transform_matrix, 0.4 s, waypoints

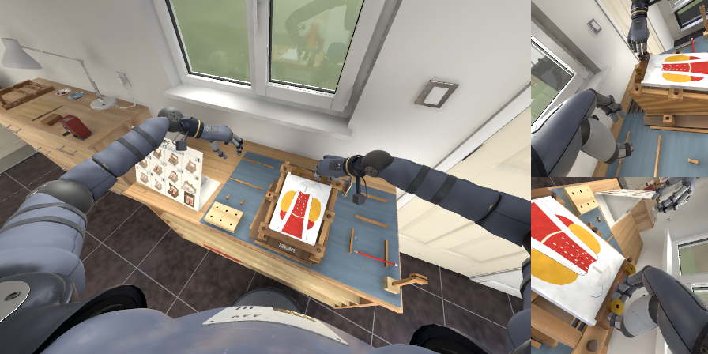R 561 -173 1023, 40 -12 -91, 24 97 -2, 20, tips 15 29 124, 24 63 125, 6 63 125, -10 43 56, -22 42 51. L 589 186 1087, 9 -25 -96, -32 91 -26, 40, tips 15 -19 125, 24 -74 126, 6 -75 125, -10 -40 66, -21 -39 59. Base. Head 6 52. Camera 125 8 1559, 61 6 -79, 11 -99 0
right matrix: -0.885 0.238 0.401 0.561 0.207 0.971 -0.119 -0.173 -0.418 -0.022 -0.908 1.023; gripper: 0.020; thumb: 0.015 0.029 0.124; index: 0.024 0.063 0.125; middle: 0.006 0.063 0.125; ring: -0.010 0.043 0.056; little: -0.022 0.042 0.051
left matrix: -0.944 -0.316 0.093 0.589 -0.329 0.911 -0.247 0.186 -0.007 -0.264 -0.964 1.087; gripper: 0.040; thumb: 0.015 -0.019 0.125; index: 0.024 -0.074 0.126; middle: 0.006 -0.075 0.125; ring: -0.010 -0.040 0.066; little: -0.021 -0.039 0.059
base: 0.000 0.000 0.000
head: 0.105 0.909

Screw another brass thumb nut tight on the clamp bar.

right matrix: -0.516 0.755 0.404 0.561 0.789 0.603 -0.117 -0.171 -0.332 0.259 -0.907 1.022; gripper: 0.004; thumb: 0.017 0.041 0.121; index: 0.022 0.056 0.123; middle: 0.006 0.058 0.123; little: -0.021 0.042 0.051
left matrix: -0.944 -0.316 0.093 0.589 -0.329 0.911 -0.247 0.186 -0.007 -0.264 -0.965 1.087; thumb: 0.016 -0.019 0.124
